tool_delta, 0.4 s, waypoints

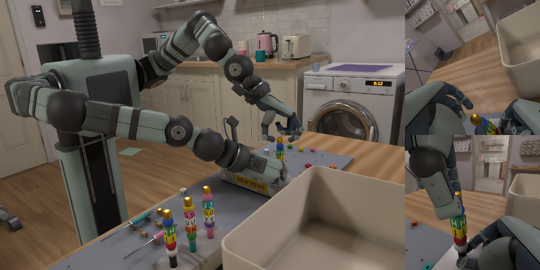R 155 343 674, 46 67 59, 79 0 -61, 1, tips 12 28 104, 14 48 106, 6 37 56, -8 35 50. L 163 266 682, -5 97 -25, -99 -1 15, 17, tips 14 -19 90, 14 -60 92, 6 -36 62, -8 -34 55. Base. Camera 410, -3 32 95, 100 8 0

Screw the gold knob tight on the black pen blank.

R500500500500499500499t500504499i500496499m500500500r500500500 L501501504514500450496t500498500i500502500m499500500r500499500 B500500500
